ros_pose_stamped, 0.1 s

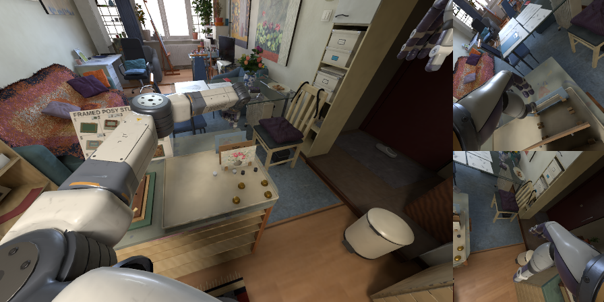R 591 -161 543, 0 0 -100, 100 0 0, 96, tips 15 -12 123, 21 106 124, 4 106 125, -13 107 122, -28 104 102. L 756 287 183, -1 0 -100, -76 -65 1, 17, tips 15 -31 124, 23 -63 126, 7 -63 125, -10 -40 66, -21 -39 60. Base. Head 25 41. Camera 127 35 600, 68 32 -66, 42 -91 0
right_pose: {position: {x: 0.5913, y: -0.1615, z: 0.5428}, orientation: {x: -0.707, y: -0.707, z: 0.000, w: 0.000}}
right_gripper: {position: 0.0960}
right_thumb: {thumb_x: 0.0149, thumb_y: -0.0120, thumb_z: 0.1231}
right_index: {index_x: 0.0211, index_y: 0.1056, index_z: 0.1242}
right_middle: {middle_x: 0.0039, middle_y: 0.1063, middle_z: 0.1253}
right_ring: {ring_x: -0.0125, ring_y: 0.1067, ring_z: 0.1216}
right_little: {little_x: -0.0281, little_y: 0.1044, little_z: 0.1022}
left_pose: {position: {x: 0.7558, y: 0.2869, z: 0.1835}, orientation: {x: 0.907, y: -0.420, z: -0.006, w: 0.004}}
left_gripper: {position: 0.0169}
left_thumb: {thumb_x: 0.0150, thumb_y: -0.0310, thumb_z: 0.1241}
left_index: {index_x: 0.0234, index_y: -0.0626, index_z: 0.1257}
left_middle: {middle_x: 0.0067, middle_y: -0.0632, middle_z: 0.1252}
left_ring: {ring_x: -0.0099, ring_y: -0.0402, ring_z: 0.0658}
left_little: {little_x: -0.0215, little_y: -0.0388, little_z: 0.0596}
base: {forward: 0.0000, left: 0.0000, turn_left: 0.000}
head: {pan: 0.433, tilt: 0.720}

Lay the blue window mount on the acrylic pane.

right_pose: {position: {x: 0.5909, y: -0.1608, z: 0.5431}, orientation: {x: -0.707, y: -0.707, z: 0.000, w: 0.000}}
left_pose: {position: {x: 0.7691, y: 0.2776, z: 0.1695}, orientation: {x: 0.908, y: -0.420, z: -0.002, w: 0.000}}
left_thumb: {thumb_x: 0.0150, thumb_y: -0.0313, thumb_z: 0.1242}
left_index: {index_x: 0.0238, index_y: -0.0625, index_z: 0.1258}
left_middle: {middle_x: 0.0066, middle_y: -0.0632, middle_z: 0.1252}
left_ring: {ring_x: -0.0099, ring_y: -0.0402, ring_z: 0.0656}
left_little: {little_x: -0.0213, little_y: -0.0388, little_z: 0.0596}
base: {forward: 0.0001, left: -0.0001, turn_left: 0.000}
